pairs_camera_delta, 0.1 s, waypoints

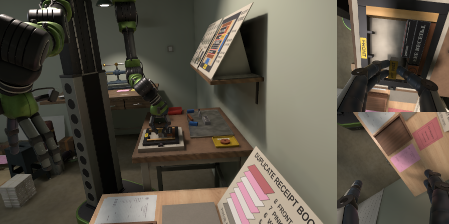R -296 91 470, 7 95 29, 86 9 -50, 126, tips 0 -75 146, 12 74 147, -12 74 147. L -42 94 1094, 3 96 29, 100 -3 0, 13, tips 0 16 145, 12 -14 147, -12 -15 146. Base. Camera 473, -7 -96 -29

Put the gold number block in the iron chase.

R: position x=+0 y=+0 z=+0 rotation rx=-0.1 ry=+0.0 rz=+0.0 | L: position x=+1 y=+10 z=+3 rotation rx=-0.4 ry=+1.0 rz=-0.1 grip=-12 thumb thumb_x=+0 thumb_y=-10 thumb_z=-4 index index_x=+0 index_y=+10 index_z=-3 middle middle_x=+0 middle_y=+6 middle_z=-2 | base forward=-1 left=+0 turn_left=+0.0
